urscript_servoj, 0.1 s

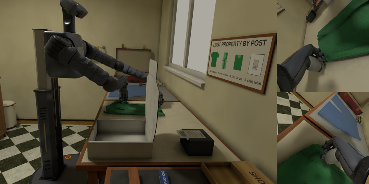R joints 55 -4 -89 80 61 -56 -12, 364 211 14, 0 -9 -100, -7 99 -9, 2, tips 17 44 119, 21 60 123, 4 61 123, -12 63 122, -28 65 109. L joints 60 33 -75 55 107 -48 -75, 648 184 14, 16 -2 -99, -25 97 -6, 1, tips 17 -46 119, 21 -61 124, 4 -63 123, -12 -63 122, -28 -66 109. Torso joints 689. Base. Camera 495 -1186 442, 0 97 -23, 100 1 5
servoj([0.9634, -0.0741, -1.5503, 1.3897, 1.0731, -0.9811, -0.2040]) # right
rq_move(250) # right
set_thumb([0.017, 0.044, 0.119]) # right
set_index([0.021, 0.060, 0.123]) # right
set_middle([0.004, 0.061, 0.123]) # right
set_ring([-0.012, 0.063, 0.122]) # right
set_little([-0.028, 0.065, 0.109]) # right
servoj([1.0528, 0.5686, -1.3091, 0.9655, 1.8714, -0.8440, -1.3017]) # left
rq_move(253) # left
set_thumb([0.017, -0.046, 0.119]) # left
set_index([0.021, -0.061, 0.124]) # left
set_middle([0.004, -0.063, 0.123]) # left
set_ring([-0.012, -0.063, 0.122]) # left
set_little([-0.028, -0.066, 0.109]) # left
set_torso([0.689])
set_base([0.000, 0.000, 0.0000])

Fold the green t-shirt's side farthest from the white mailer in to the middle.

servoj([0.9629, -0.0748, -1.5563, 1.3831, 1.0702, -0.9852, -0.2050]) # right
rq_move(255) # right
set_thumb([0.018, 0.053, 0.116]) # right
set_index([0.021, 0.051, 0.121]) # right
set_middle([0.004, 0.057, 0.122]) # right
set_ring([-0.012, 0.059, 0.122]) # right
set_little([-0.027, 0.061, 0.109]) # right
servoj([1.0452, 0.5613, -1.3023, 0.9546, 1.8753, -0.8368, -1.3172]) # left
rq_move(255) # left
set_thumb([0.018, -0.055, 0.116]) # left
set_index([0.021, -0.052, 0.122]) # left
set_middle([0.004, -0.060, 0.123]) # left
set_ring([-0.012, -0.061, 0.122]) # left
set_little([-0.028, -0.062, 0.109]) # left
set_base([0.000, 0.000, -0.0001])
